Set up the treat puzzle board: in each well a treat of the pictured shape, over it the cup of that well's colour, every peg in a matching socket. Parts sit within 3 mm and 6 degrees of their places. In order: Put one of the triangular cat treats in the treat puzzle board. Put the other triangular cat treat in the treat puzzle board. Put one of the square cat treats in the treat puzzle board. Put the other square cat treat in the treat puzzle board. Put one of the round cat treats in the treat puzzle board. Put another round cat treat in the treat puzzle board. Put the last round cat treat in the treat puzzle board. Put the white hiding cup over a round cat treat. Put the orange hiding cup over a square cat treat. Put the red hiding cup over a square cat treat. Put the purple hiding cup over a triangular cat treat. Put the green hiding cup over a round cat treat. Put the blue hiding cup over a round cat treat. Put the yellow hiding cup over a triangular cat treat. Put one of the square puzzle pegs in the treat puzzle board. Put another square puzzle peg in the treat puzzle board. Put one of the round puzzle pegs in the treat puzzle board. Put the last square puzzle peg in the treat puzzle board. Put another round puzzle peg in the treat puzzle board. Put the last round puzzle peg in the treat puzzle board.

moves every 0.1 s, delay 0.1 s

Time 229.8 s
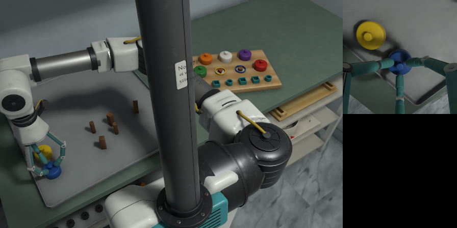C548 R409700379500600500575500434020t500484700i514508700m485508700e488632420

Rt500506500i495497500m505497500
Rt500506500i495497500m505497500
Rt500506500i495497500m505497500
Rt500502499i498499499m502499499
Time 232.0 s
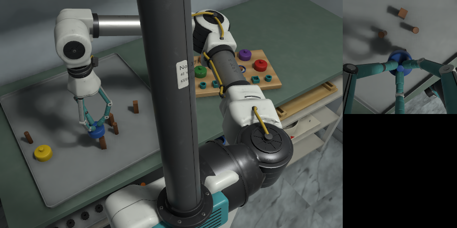C548 R446682406499600500575501434008t500490699i510506699m491505699e532626435

R561499542
R561499542
R560498542
R560498541e567503489
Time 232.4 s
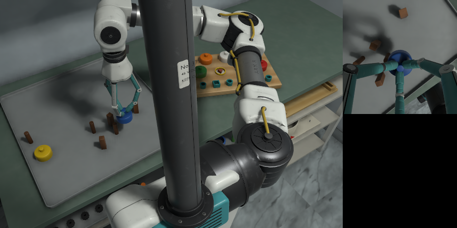C548 R466682420499600500575500434008t500490699i510506699m491505699e554629435

R561498542e563503486
R561499542e561504483
R561499542e557505481
R561499542e556503478
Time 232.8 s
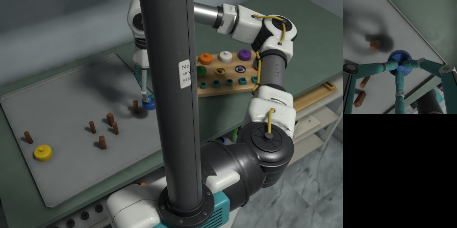C548 R483682432499600500575500434008t500490699i510506699m491505699e570629431

R561499541
R561498541
R561498542
R561498542
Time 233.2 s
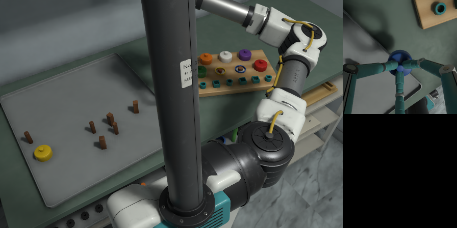C548 R505682448499600500575500434008t500490699i510506699m491505699e590630422

R561499542
R561499542
R561498542
R561498542
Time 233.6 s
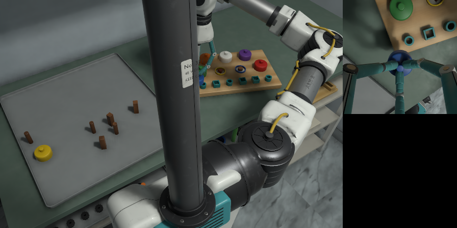C548 R525682462500600499575500434008t500490699i510506699m491505699e600632416

R561499542i488491495m513494495
R561502542
R560505541e509498493
R559509540
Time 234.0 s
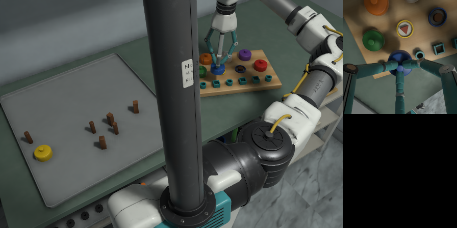C548 R545682475499600499575500434008t500490699i510505699m491506699e604632412

R554513537
R546518531
R534520522
R520519513
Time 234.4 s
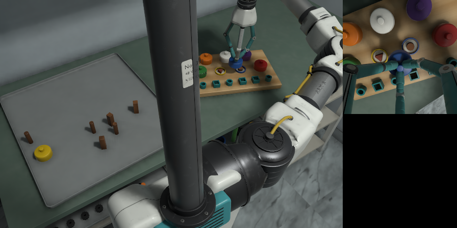C548 R560686486499600499575500434008t500490699i510505699m491506699e606632411

R510514505i487493495m512492495
R503507501
hold
hold
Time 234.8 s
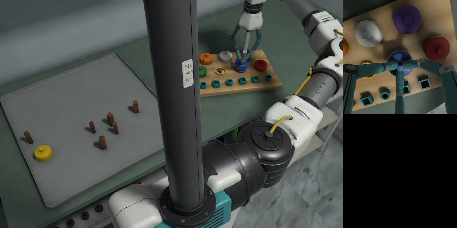C548 R566692490500600500575500434008t500490699i510506699m491505699e606633411

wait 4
R499498498
hold
hold
R499499499
R499502499498500499500
R499504499
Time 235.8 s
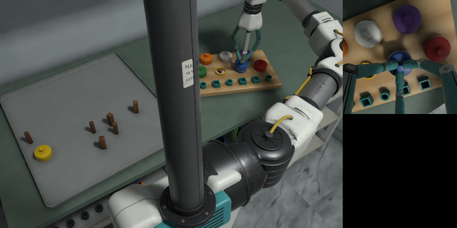C548 R566692490500600500575500434008t500490699i510506699m491505699e606633411

R499506499
R499506498
R500505498
R499505498t500506498i493495497m507495497
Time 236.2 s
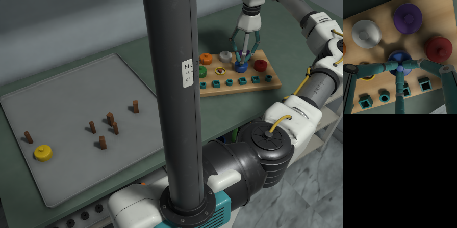C548 R566694490501600498575498434008t500490699i510506699m491505699e605634412

Rt500501500i499499500m501499500
Rt500499500i501500500m499500500
R500499499t500498500i501501500m499501500
Rt500498500i502501500m498501500
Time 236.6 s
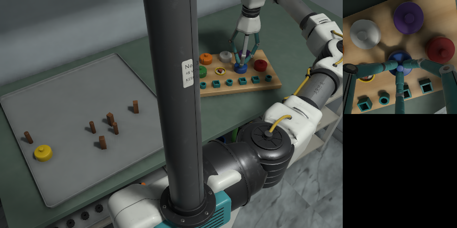C548 R565696490501600498575498434011t500488700i511506700m489506700e605634411

Rt500498500i502501500m498501500
Rt500496500i504502500m496502500
Rt500496500i503501500
hold
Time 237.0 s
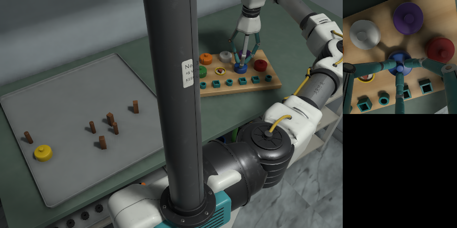C548 R566696490501600498575498434018t500485700i514508700m486508700e605634411

hold
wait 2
R499492498
R497486497t500498500i502501500m498501500
R486481491
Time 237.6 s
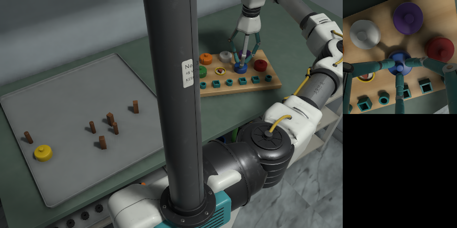C548 R565694490501600498575498434022t500482700i515508700m485509700e605634411

R472481483
R457486474
R446491467
R440495464
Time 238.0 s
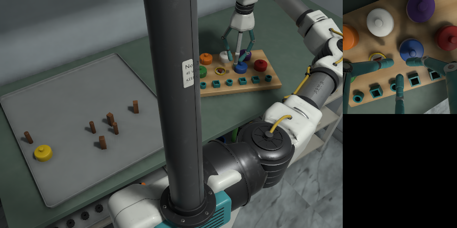C548 R556690485501600499575498434026t500481700i517509700m483509700e605633412

R438497462e489499509
R437498462
R436498461
R436499461
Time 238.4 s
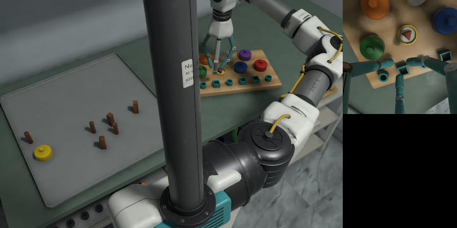C548 R534690472501600499575498434026t500481700i517509700m483509700e600633416

R436499461
R436499461
R437499462500500501500
R437499462e466499519
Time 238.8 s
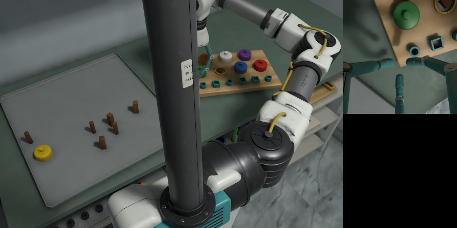C548 R513690460501600499575498434026t500481700i517509700m483509700e591633422

R437498462
R436498462
R436499461
R436499461
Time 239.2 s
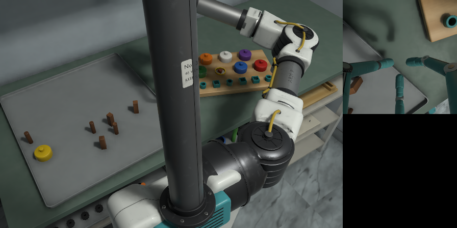C548 R496690450501600499575499434026t500481700i517509700m483509700e581633427

R436499462
R437499462
R437499462e444497512
R437499462
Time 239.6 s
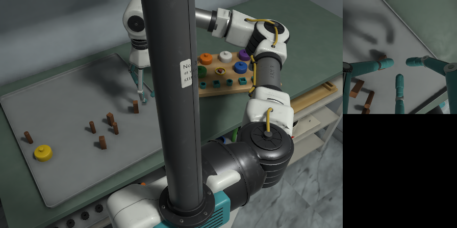C548 R473690437501600499575499434026t500481700i517509700m483509700e559633434

R436498462
R436498461
R436499461
R437499461501500501500
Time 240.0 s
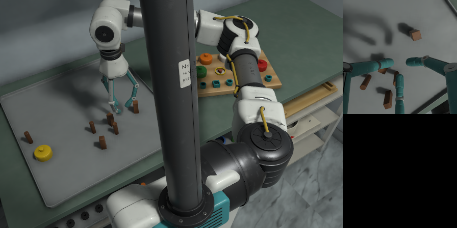C548 R452690425501600499575498434026t500481700i517509700m483509700e538631436

R437499462
R437499462
R436499462
R436499461
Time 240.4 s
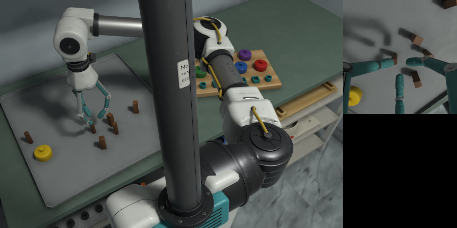C548 R434690415501600499575499434026t500481700i517509700m483509700e522631434

R437500461
R438501462
R440502463
R446503467
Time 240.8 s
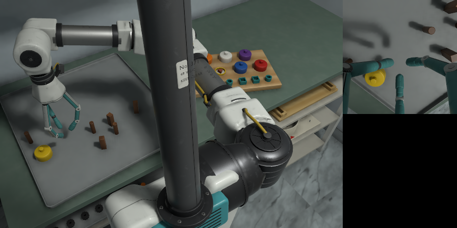C548 R411690402501600499575499434026t500481700i517509700m483509700e496630425

R454504472
R468506480501500501500
R480507487
R491506493
